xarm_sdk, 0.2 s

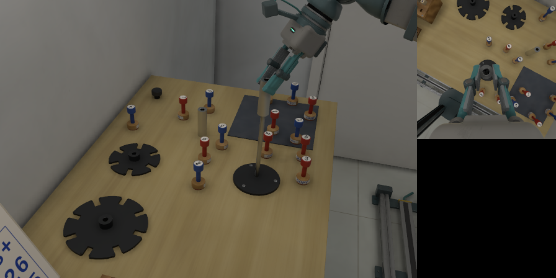R 611 -168 252, 47 28 -84, 50 -86 0, 21. Base. Camera 526 607 664, 21 -79 -58, -96 -27 1
arm.set_servo_cartesian([610.7, -168.1, 251.9, -179.9, -33.1, 30.1])
arm.set_gripper_position(190)
base.move(0.0, 0.0, 0.0)

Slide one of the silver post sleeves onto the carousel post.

arm.set_servo_cartesian([609.7, -168.2, 195.9, -180.0, -33.0, 30.1])
arm.set_gripper_position(104)
